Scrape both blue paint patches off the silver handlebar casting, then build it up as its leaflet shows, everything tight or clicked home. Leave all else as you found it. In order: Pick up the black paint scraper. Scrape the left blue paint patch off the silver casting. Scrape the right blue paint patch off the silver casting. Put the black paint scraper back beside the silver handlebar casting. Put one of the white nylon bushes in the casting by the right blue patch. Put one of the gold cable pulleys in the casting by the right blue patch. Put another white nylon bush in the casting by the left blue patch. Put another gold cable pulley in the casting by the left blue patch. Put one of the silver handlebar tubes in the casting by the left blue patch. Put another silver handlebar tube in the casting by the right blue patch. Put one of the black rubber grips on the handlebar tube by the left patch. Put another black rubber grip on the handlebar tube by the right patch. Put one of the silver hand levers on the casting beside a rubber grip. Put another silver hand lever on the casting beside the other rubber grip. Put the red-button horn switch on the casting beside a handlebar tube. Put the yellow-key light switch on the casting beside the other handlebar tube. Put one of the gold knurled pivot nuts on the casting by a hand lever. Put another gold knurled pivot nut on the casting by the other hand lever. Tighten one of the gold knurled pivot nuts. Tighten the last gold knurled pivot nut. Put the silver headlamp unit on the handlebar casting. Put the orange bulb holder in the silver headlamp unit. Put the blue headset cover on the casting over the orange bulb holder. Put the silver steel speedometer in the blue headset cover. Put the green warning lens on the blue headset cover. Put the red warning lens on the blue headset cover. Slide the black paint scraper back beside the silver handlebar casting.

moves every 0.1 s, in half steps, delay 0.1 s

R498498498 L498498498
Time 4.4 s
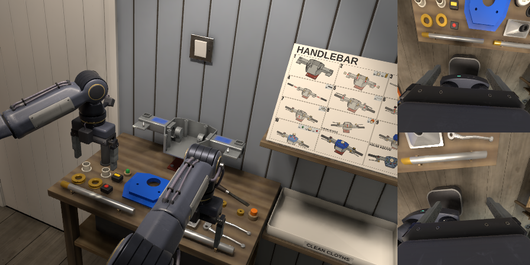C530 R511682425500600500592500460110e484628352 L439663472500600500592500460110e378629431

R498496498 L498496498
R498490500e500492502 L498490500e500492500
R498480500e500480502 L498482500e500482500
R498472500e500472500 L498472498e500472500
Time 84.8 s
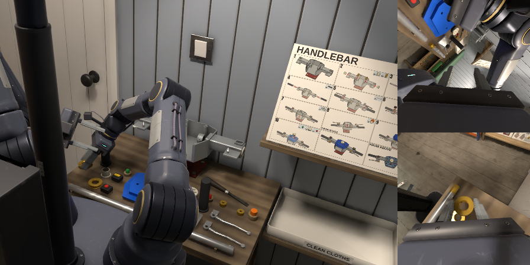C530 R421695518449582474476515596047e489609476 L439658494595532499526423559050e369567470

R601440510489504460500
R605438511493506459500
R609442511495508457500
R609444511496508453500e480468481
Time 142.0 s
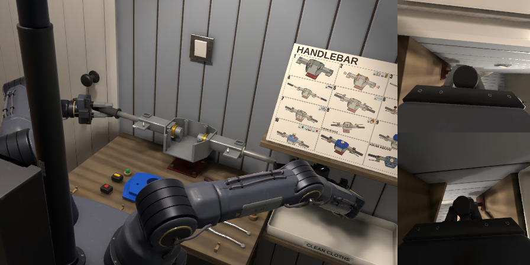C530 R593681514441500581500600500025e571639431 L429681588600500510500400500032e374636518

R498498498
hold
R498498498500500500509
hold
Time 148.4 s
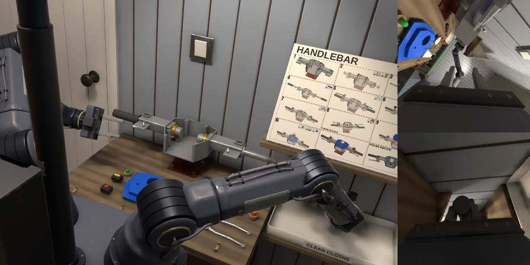C530 R601681507467500594500600500027e573625422 L449667526597504474519422559039e376596507

L516474415465524506497
L516480437471522507500
L513488463479516504497
L506496483
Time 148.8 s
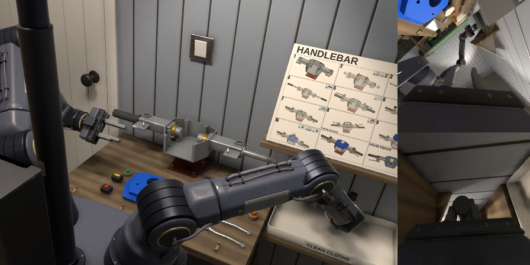C530 R601681507467500594500600500027e573625422 L452663513591500459532437571033e380593506

L501498494498502500497
hold
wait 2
L496500500
L496502500
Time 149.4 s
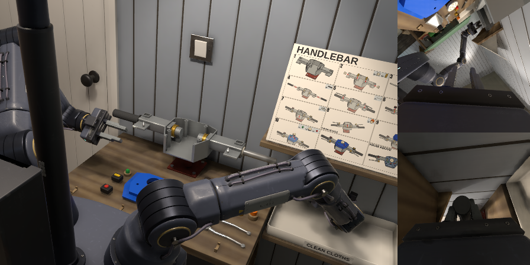C530 R601681507467500594500600500027e573625422 L453663512591500459533438572030e380593507

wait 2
L498498500
hold
R498498502
R494498515
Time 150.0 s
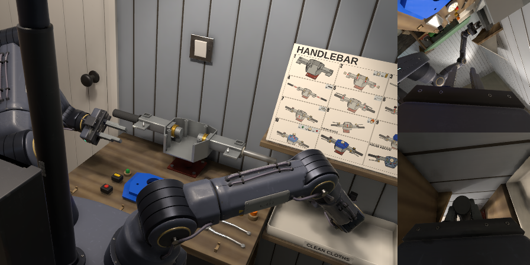C530 R601681507467500594500600500027e573625422 L452663512591500459533438572030e380593507

R492498531
R491500537500502500500
R490500535
R487498525
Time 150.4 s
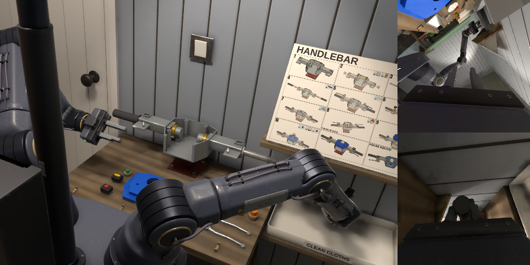C530 R600681514468500595500600500027e572627426 L452663512591500459533438572030e380593507

R486496512
R490496503
hold
hold
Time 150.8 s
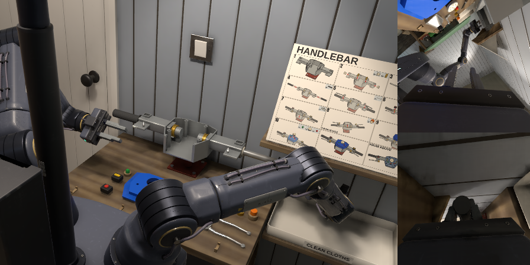C530 R598681517468500595500600500027e572626426 L452663512591500459533438572030e380593507

R492498501
R485500504
R483498506
R483498506
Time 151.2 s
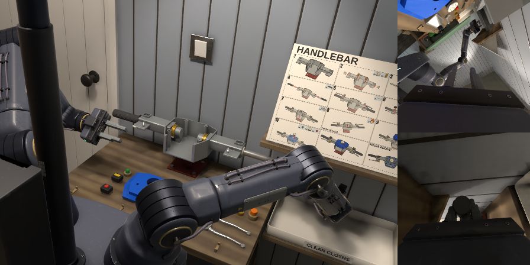C530 R596681517468500595500600500027e571625427 L453663512591500459533438571030e380593507

R477498509500498500509
R477498509500498500509
R481498508
R483498506500500500509
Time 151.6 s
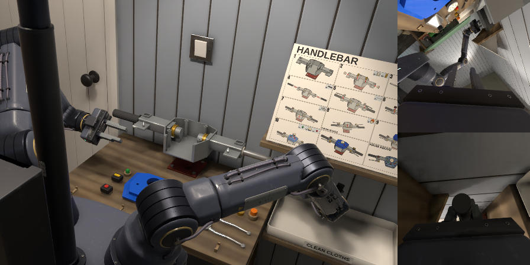C530 R594681518468500595500600500028e571625427 L453663512591500459533438571030e380593507

R485498504500500500509
R487498504500498500509
R487498504500498500509
R494498501500500500509
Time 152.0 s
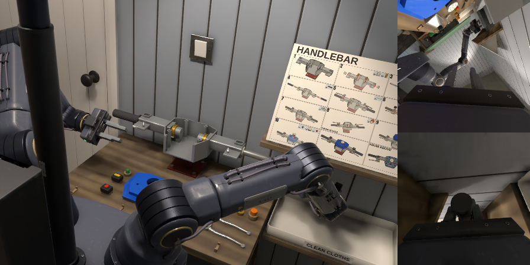C530 R592681519468500595500600500030e571624427 L452663512591500459532438572030e380593507

R500498498500500500509
R500498498500500500509
hold
R496496500500500500509
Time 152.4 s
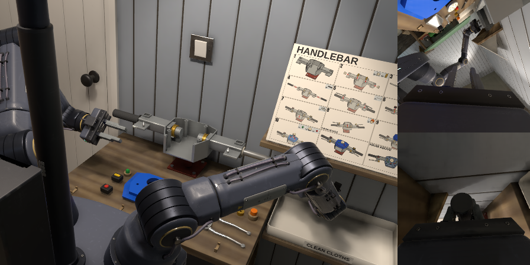C530 R592681519468500595500600500031e571624427 L452663512591500459532438572030e380593507

R483496506
R466498512
R460498517500500500509
R453498518500498500509
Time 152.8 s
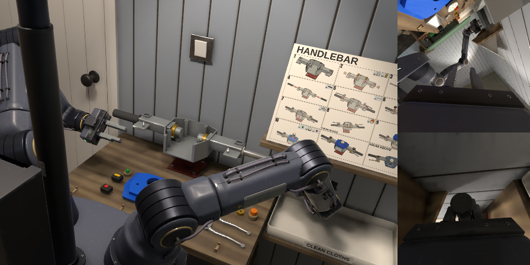C530 R589681520468500595500600500032e570623428 L453663512591500459533438571030e380593507

R449498520500494500500
R450498516500486500500
R444498513500476500500
R442498509500470500500
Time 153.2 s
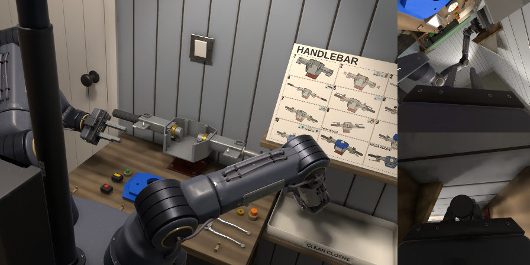C530 R579681524461500592500600500032e569621430 L452663512591500459533438572030e380593507

R441498507500468500500e485514537
R445498505500472500500
R453498508500482500500
R469498508
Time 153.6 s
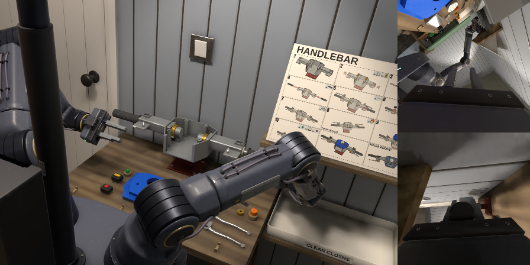C530 R566681527442500582499600500032e566623437 L452663512591500459532438572030e380593507

R481498504
hold
hold
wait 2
R477498507
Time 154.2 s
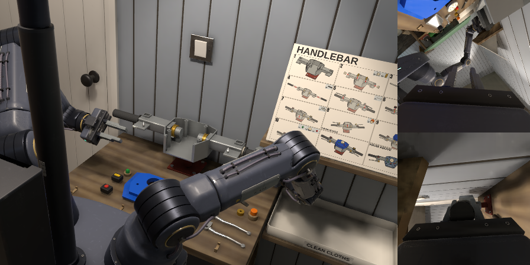C530 R565681527442500581500600500032e566623437 L453663512591500459533438571030e380593507

R466498512
R466498514
hold
hold
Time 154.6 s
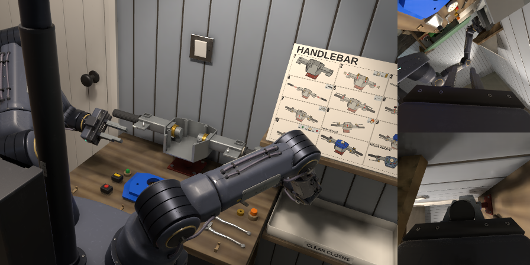C530 R564681527442500582500600500032e566622437 L453663512591500458533438571030e380593507

R477498509
R487498504
R496498501
R498498500
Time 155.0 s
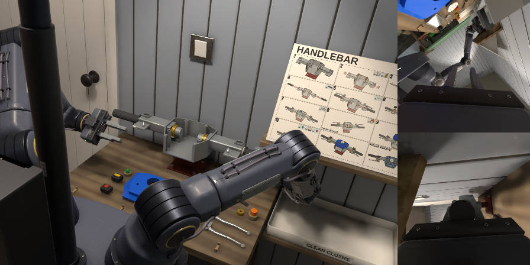C530 R564681527442500581500600500032e566623438 L452663512591500459532438572030e380594507

hold
hold
hold
R477498509
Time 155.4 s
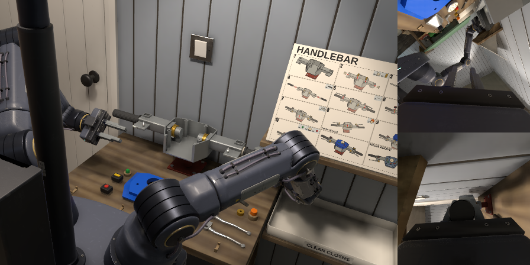C530 R564681527442500581500600500032e566623437 L452663512591500459532438572030e380593507

R464498516
R462498517
hold
hold
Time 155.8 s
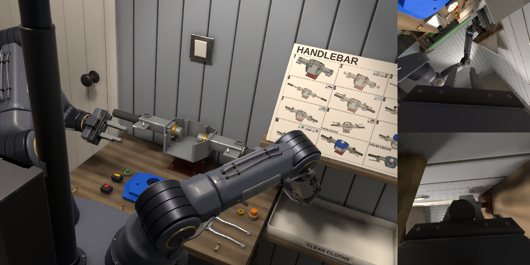C530 R564681527442500582500600500032e566622437 L453663512591500458533438571030e380593507

R470498512
R485498506
R498498502
R500498500
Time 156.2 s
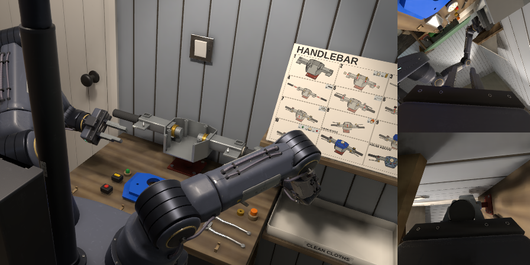C530 R564681527442500581500600500032e566622437 L453663512591500459533438572030e380594507

hold
hold
hold
R494498503500500498516
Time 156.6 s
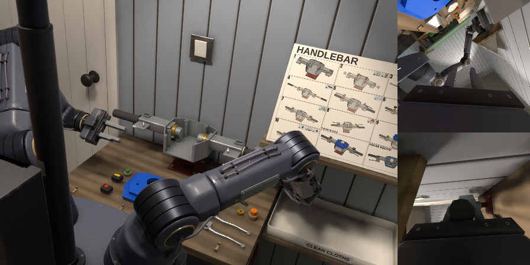C530 R564681527442500581500600500032e566623437 L452663512591500459532438572030e380593507

hold
hold
hold
hold
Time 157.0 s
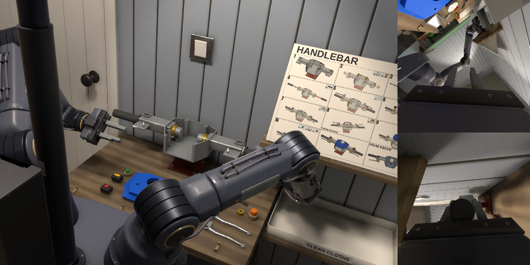C530 R564681527442500581500600500048e566623437 L453663512591500459533438571030e380593507

hold
R496498498
R498498469
R499498439500500502500
R501496424489508505500
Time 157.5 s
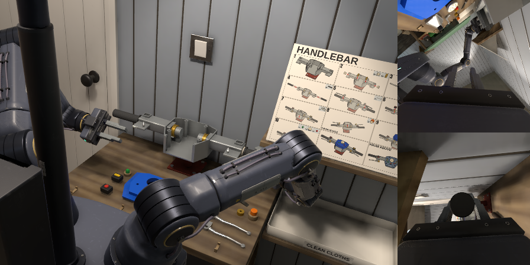C530 R564681521442500581500600499048e567620434 L452663512591500459532438572030e380593507

R502492420477516505500
R492480414465524508500e480394451
R481470409454530513497e458370449
R471460410448530512500
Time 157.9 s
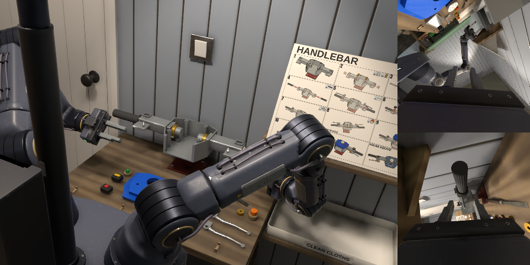C530 R563679505454515587493598480048e566605425 L452663512591500459533438572030e380593507

R467452407446528510500
R467450407443526507497
R469454412441526507500
R471464422443524503497
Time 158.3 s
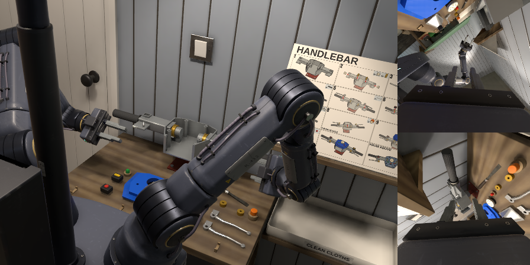C530 R556669485471548583478581446041e549576411 L452663512591500459533438571030e380594507

R478476433448520500500
R484490448452516498497
R489502460456516497500
R492512469460516495497
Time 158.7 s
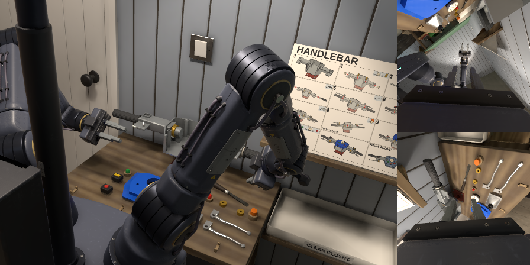C530 R551665472482575563468556423035e529562398 L452663512591500459532438572030e380594507

R493520473462516495500
R494532481464516496497
R496546487461516493500
R499570492457518493500
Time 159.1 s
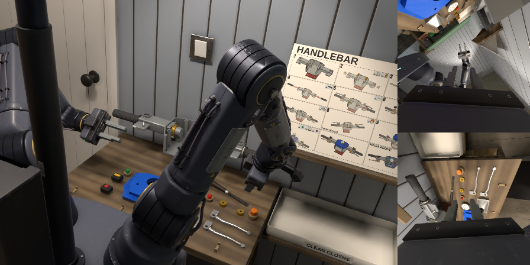C530 R550671467491591541460534415029e525560398 L452663512591500459532438572030e380594507

R500594498455520492500
R504606502458520495500
R503604504464518496500
R502596500474514497500
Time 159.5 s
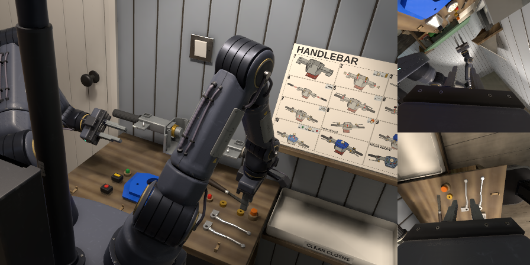C530 R551695467499600507448506415029e526568432 L452663513591500459532438572030e380593507

R500576498484510498500
R501542494
R500512498
hold
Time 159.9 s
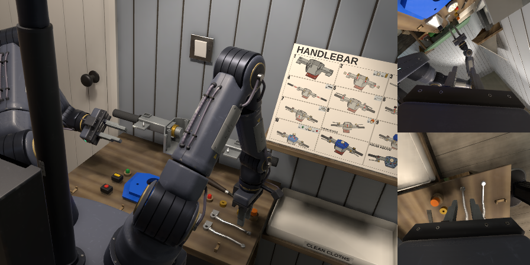C530 R551705467500600500444500417029e527576443 L452663512591500459532438572030e380593507

hold
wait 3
R502500498
hold
hold
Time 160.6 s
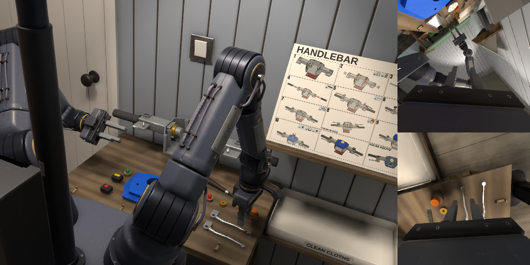C530 R551705467500600500444500417029e527576443 L452663512591500459532438572030e380593507

hold
R498516498
R500534498
R500542498
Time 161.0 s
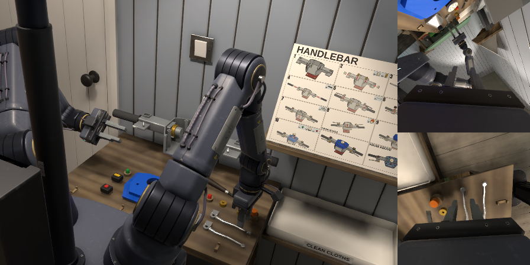C530 R551709467500600500444500417029e529579445 L452663512591500459532438572030e380593507

R500540498
R500526500500498500500
R500512498500498500470
hold
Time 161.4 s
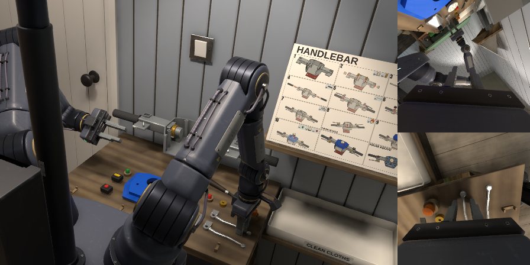C530 R551716467500600500445500417029e532583449 L452663512591500459532438572030e380593507

hold
hold
hold
hold
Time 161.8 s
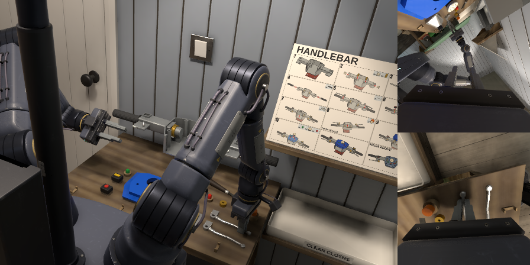C530 R551716467500600500445500417006e532583448 L452663512591500459532438572030e380593507

R500494498
R500474498
R498450500502500502500
R488434503503498510500
R471428509506494521500
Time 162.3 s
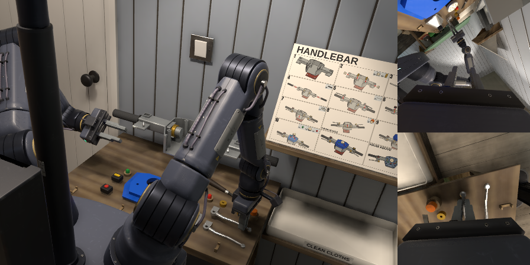C530 R551710467500600500445500417006e530579445 L452663512591500459532438572030e380593507

R447424518510490531500
R428422527513488538500
R411424535521488543500
R402428542529488546500
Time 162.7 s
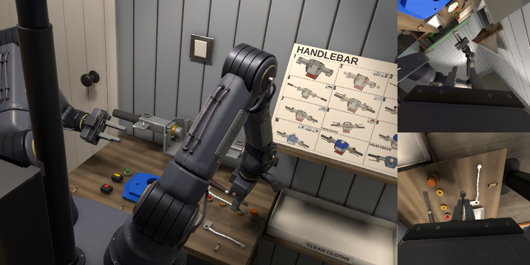C530 R538692473475596508452495412006e532569428 L452663512591500459532438572030e380594507

R398436546534488549500
R395442550538488549500
R392450555542488550500
R390458561546488550500
